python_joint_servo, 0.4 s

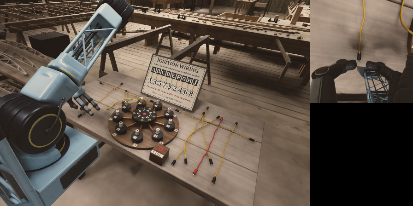R joints -1 60 52 117 108 -50 5, 489 355 921, 1 -9 -100, 9 -99 9, 23, tips 0 -24 158, 30 124 157, 0 22 160, -30 125 157. Torso joints 643. Base. Camera -124 -454 1621, 75 35 -56, 46 -88 6
arm.servo_j([-0.021, 1.039, 0.902, 2.038, 1.881, -0.881, 0.082])
arm.gripper.move(0.023)
arm.move_thumb(0.000, -0.024, 0.158)
arm.move_index(0.030, 0.124, 0.157)
arm.move_middle(0.000, 0.022, 0.160)
arm.move_ring(-0.030, 0.125, 0.157)
torso.move(0.643)
base.move(0.000, 0.000, 0.000)

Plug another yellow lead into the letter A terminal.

arm.servo_j([-0.040, 1.095, 0.863, 2.005, 1.850, -0.857, 0.099])
arm.move_thumb(0.000, -0.024, 0.157)
arm.move_index(0.030, 0.123, 0.158)
